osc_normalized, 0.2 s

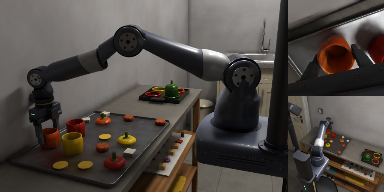R 691 207 46, -1 0 -100, -4 -100 0, 69. Base. Camera -3 917 461, 38 -88 -28, -92 -39 -3

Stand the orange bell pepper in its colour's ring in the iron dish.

[0.002, -0.012, 0.001, 0.000, 0.000, 0.000, -0.21, 0.000, 0.000, 0.000]
